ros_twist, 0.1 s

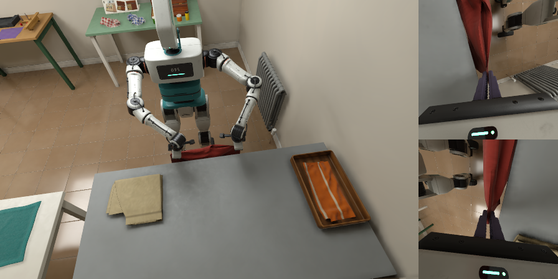R 486 -77 58, -27 -26 -93, 96 -1 -28, 9. L 476 323 58, -28 10 -95, -96 1 29, 5. Base. Camera 1168 122 1143, -58 3 -82, 10 99 -4

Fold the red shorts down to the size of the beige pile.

right_twist: {linear: {x: 0.001, y: 0.001, z: -0.016}, angular: {x: 0.01, y: 0.05, z: -0.01}}
right_gripper: {position: 0.004}
left_twist: {linear: {x: 0.009, y: -0.001, z: -0.014}, angular: {x: -0.02, y: 0.03, z: 0.00}}
left_gripper: {position: 0.007}
cmd_vel: {linear: {x: 0.000, y: 0.000}, angular: {z: 0.00}}
